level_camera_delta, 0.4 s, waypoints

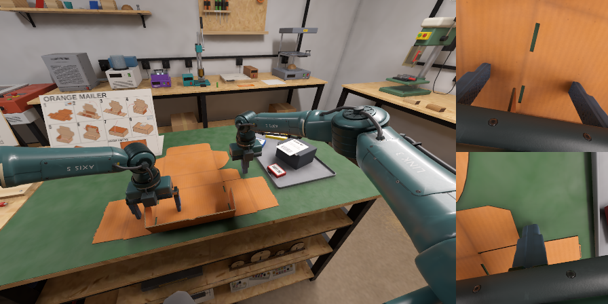R 66 447 513, 3 100 1, 97 -3 22, 0. L -216 456 331, 0 100 1, 97 0 23, 109. Base. Camera 471, 0 57 82, 100 0 0

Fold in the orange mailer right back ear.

R490515500500500500500 L500516499499500500501 B500500500
